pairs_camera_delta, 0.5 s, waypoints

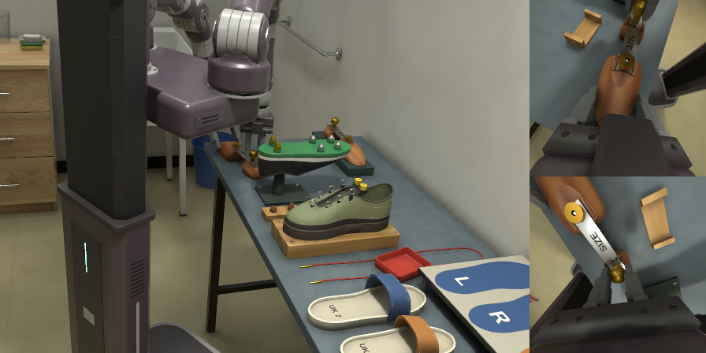R -34 -71 1691, -10 89 45, 99 4 13, 26. L -118 -102 1839, 32 93 -20, -83 17 -53, 70. Base. Camera 1563, 10 -89 -44

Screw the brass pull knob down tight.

R: position x=+0 y=-1 z=+1 rotation rx=-0.3 ry=+0.6 rz=+0.3 grip=+20 | L: position x=+0 y=+1 z=-1 rotation rx=-0.1 ry=-0.1 rz=+0.0 grip=+24 | base forward=+0 left=+0 turn_left=+0.0
